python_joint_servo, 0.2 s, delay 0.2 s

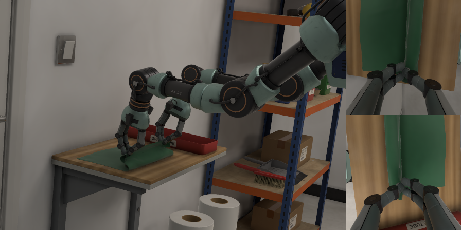R joints 41 -9 52 5 -77 3, 679 -101 920, 26 22 -94, 96 1 26, 0, tips 0 -7 146, 12 4 147, -12 5 147. L joints 41 -9 53 2 -78 3, 679 114 920, 26 -17 -95, -97 0 -26, 0, tips 0 6 146, 12 -5 147, -12 -5 148. Torso joints 825. Base. Camera -224 1547 1355, 46 -87 -18, -87 -48 11
right.servo_j([0.711, -0.158, 0.912, 0.081, -1.344, 0.044])
right.gripper.move(0.000)
right.move_thumb(0.000, -0.007, 0.146)
right.move_index(0.012, 0.004, 0.147)
right.move_middle(-0.012, 0.005, 0.147)
left.servo_j([0.712, -0.156, 0.920, 0.033, -1.358, 0.059])
left.gripper.move(0.000)
left.move_thumb(0.000, 0.006, 0.146)
left.move_index(0.012, -0.005, 0.147)
left.move_middle(-0.012, -0.005, 0.148)
torso.move(0.825)
base.move(0.000, 0.000, 0.000)

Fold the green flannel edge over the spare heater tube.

right.servo_j([0.670, -0.157, 0.921, 0.080, -1.202, 0.012])
right.move_thumb(0.000, 0.003, 0.141)
right.move_index(0.012, -0.004, 0.144)
right.move_middle(-0.012, -0.004, 0.144)
left.servo_j([0.667, -0.156, 0.936, 0.029, -1.216, 0.034])
left.move_thumb(0.000, -0.005, 0.142)
left.move_index(0.012, 0.003, 0.144)
left.move_middle(-0.012, 0.003, 0.144)
